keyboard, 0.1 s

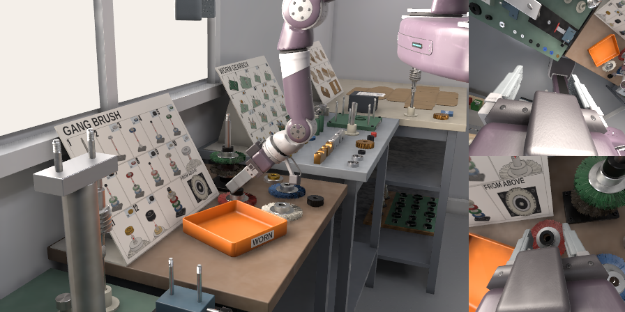R 14 442 1236, -67 70 25, 35 0 94, 62. L -44 8 625, 0 100 0, 11 0 99, 94. Base. Camera 497, 0 29 96, 100 -1 0

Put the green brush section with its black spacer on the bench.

R> d1 r16 w16 e2
